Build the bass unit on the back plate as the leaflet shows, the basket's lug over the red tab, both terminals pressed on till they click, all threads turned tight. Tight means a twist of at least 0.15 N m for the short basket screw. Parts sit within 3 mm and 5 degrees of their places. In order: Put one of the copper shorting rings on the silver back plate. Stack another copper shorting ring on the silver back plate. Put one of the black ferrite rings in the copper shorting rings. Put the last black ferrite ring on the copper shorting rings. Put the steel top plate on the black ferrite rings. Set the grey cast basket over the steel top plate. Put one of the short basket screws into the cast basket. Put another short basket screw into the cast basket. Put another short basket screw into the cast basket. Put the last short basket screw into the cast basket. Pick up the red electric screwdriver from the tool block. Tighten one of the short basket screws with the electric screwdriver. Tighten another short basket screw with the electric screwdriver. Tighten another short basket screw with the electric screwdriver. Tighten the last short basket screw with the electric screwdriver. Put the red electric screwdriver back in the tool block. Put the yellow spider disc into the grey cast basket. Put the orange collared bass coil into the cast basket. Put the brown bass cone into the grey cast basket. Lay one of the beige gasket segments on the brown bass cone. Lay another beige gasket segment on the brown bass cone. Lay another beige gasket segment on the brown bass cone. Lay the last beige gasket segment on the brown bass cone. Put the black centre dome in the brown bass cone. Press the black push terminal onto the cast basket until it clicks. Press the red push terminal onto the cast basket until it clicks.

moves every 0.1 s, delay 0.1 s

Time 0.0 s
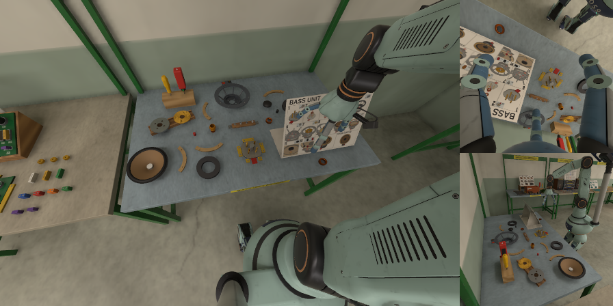C561 R571607332500600500401500489142t500418647i571541647m429541647e549507257

hold
R500496501
R500488502e500490500
R500482501501500500500e501480501
R500482502e502476501
R500491501499500500500e502483503
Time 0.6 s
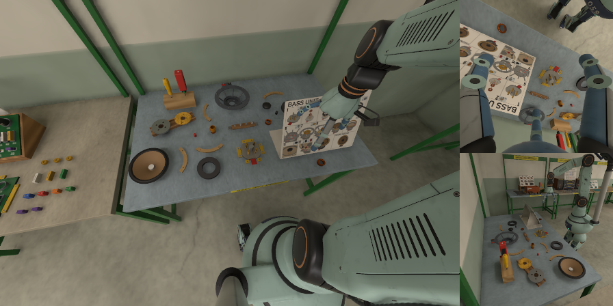C561 R571606333500600502401500489142t500418647i571541647m429541647e549507257

R500499498
hold
hold
R500498499500500500500
hold
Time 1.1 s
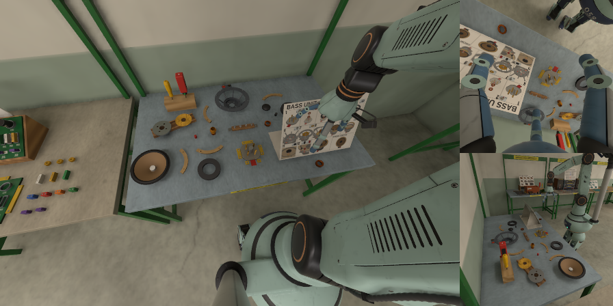C561 R571607333500600501401500489142t500418647i571541647m429541647e549506258

R501502502500501500500t500507500i494497500m506497500
R507509501500504500500t500512500i490494500m510494500
R515517500500508500500t500511500i490494500m510494500
R522523502500513500500t500509499i491495499m509495499
R526527502500516500500t500506500i491495500m509495500
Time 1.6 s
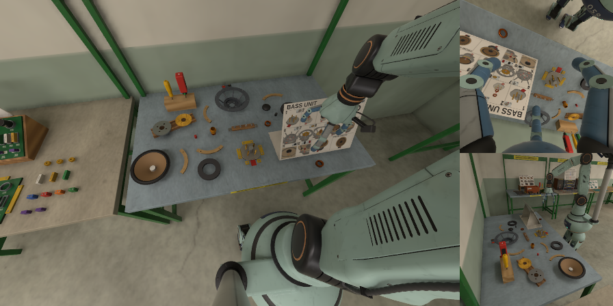C561 R577614334500600500400500501121t500431647i559534647m441534647e551507263

R527528502500518499500t500505500i490495500m510495500
R528527502500519499500t500505500i490494500m510494500
R528527502500519499500t500507500i490494500m510494500
R528528502500520499500t500508500i490494500m510494500
R527528502500521499500t500508500i490494500m510494500
